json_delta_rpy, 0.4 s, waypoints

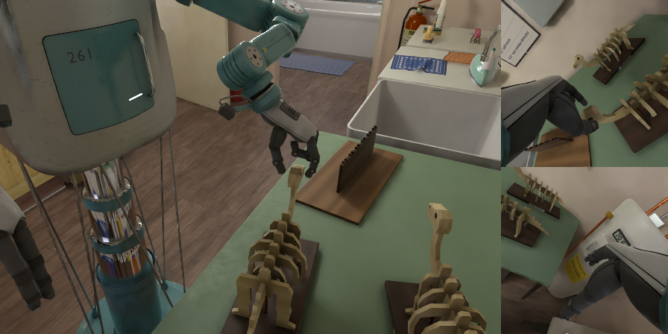R 401 -315 1098, 0 0 -100, 100 0 0, 96, tips 15 -12 123, 21 106 124, 4 106 125. L 480 156 1039, 4 3 -100, -92 -38 -4, 23, tips 15 -20 124, 15 -74 125, 7 -43 67. Base. Camera 825 -382 1446, -55 64 -53, 76 65 0

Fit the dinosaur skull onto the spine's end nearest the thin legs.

{"right": {"position": {"x": 0.0, "y": 0.0, "z": -0.2}}, "left": {"position": {"x": -20.2, "y": -8.5, "z": 54.5}, "grip": 0.34, "thumb": {"thumb_x": 0.3, "thumb_y": 6.7, "thumb_z": -0.1}, "index": {"index_x": 0.0, "index_y": -4.8, "index_z": -0.3}, "middle": {"middle_x": -1.1, "middle_y": -0.2, "middle_z": 6.6}}}
